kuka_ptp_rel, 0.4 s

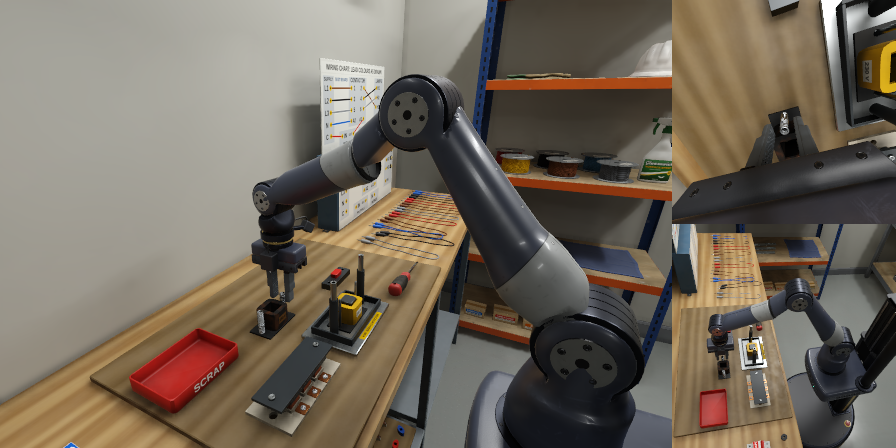R joints 9 46 68 0 66 -98, 590 -85 67, 0 1 -100, -100 3 0, 30. Torso joints 480. Base. Camera 194 477 489, 39 -85 -36, -91 -42 -1

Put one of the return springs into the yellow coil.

PTP_REL {A1 0.02, A2 0.09, A3 -0.14, A4 -0.01, A5 0.17, A6 -0.05}
GRIP(10.3)
